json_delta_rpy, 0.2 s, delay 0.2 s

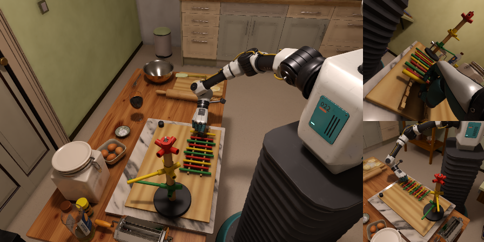R 186 -493 798, 19 28 -94, 51 79 34, 0, tips 18 36 106, 18 57 108, 6 43 66, -10 40 58, -22 41 53. Base. Camera 573 282 1712, -24 -69 -69, -93 36 -3

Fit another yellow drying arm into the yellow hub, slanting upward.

{"arm": {"position": {"x": 1.5, "y": -0.9, "z": 9.1}, "rotation": {"roll": -0.2, "pitch": 0.4, "yaw": 0.0}, "thumb": {"thumb_x": 0.6, "thumb_y": -1.0, "thumb_z": 0.5}, "ring": {"ring_x": -0.9, "ring_y": 1.8, "ring_z": -0.7}}}
